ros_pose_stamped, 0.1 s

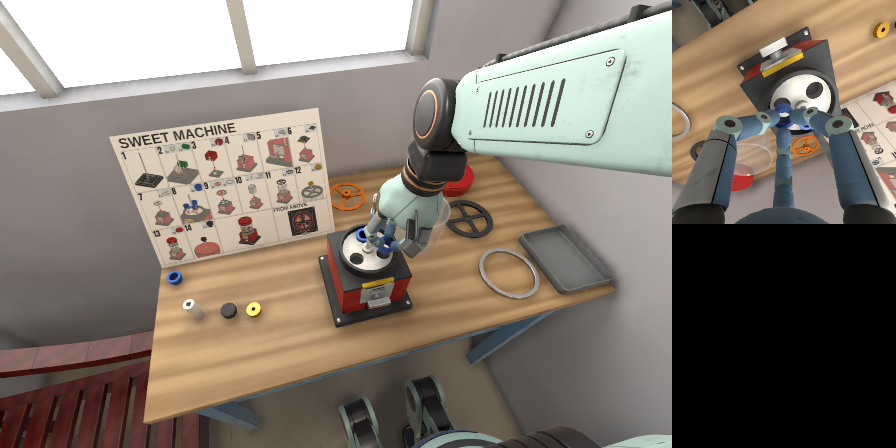R 328 14 189, 9 13 -99, 83 54 14, 16, tips 0 -14 146, 14 9 146, -15 8 146. Base. Camera 63 189 619, 59 -17 -79, -28 -96 0
pose: {position: {x: 0.3283, y: 0.0137, z: 0.1886}, orientation: {x: 0.474, y: 0.877, z: 0.078, w: 0.009}}
gripper: {position: 0.0156}
thumb: {thumb_x: 0.0000, thumb_y: -0.0145, thumb_z: 0.1455}
index: {index_x: 0.0139, index_y: 0.0087, index_z: 0.1456}
middle: {middle_x: -0.0145, middle_y: 0.0077, middle_z: 0.1458}
base: {forward: 0.0000, left: 0.0000, turn_left: 0.000}

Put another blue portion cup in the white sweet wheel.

pose: {position: {x: 0.3283, y: 0.0136, z: 0.1876}, orientation: {x: 0.474, y: 0.877, z: 0.078, w: 0.009}}
gripper: {position: 0.0008}
thumb: {thumb_x: 0.0000, thumb_y: -0.0050, thumb_z: 0.1406}
index: {index_x: 0.0015, index_y: 0.0007, index_z: 0.1382}
middle: {middle_x: -0.0010, middle_y: 0.0008, middle_z: 0.1382}
base: {forward: -0.0002, left: 0.0002, turn_left: 0.000}
